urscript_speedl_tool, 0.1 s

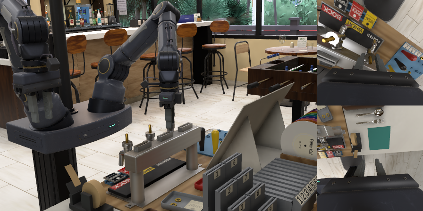R -319 268 965, 0 100 0, -64 0 -77, 30. L 24 409 1305, -1 100 0, 26 0 97, 31. Base. Camera 579, -1 25 97, 100 4 0

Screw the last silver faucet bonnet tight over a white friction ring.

speedl(in_tool([0.000, 0.000, 0.000, 0.00, 0.00, 0.00]), a=5) # right
rq_move(186) # right
speedl(in_tool([0.000, 0.000, 0.000, 0.00, 0.00, 0.00]), a=5) # left
rq_move(150) # left
set_base([0.000, 0.000, 0.00])
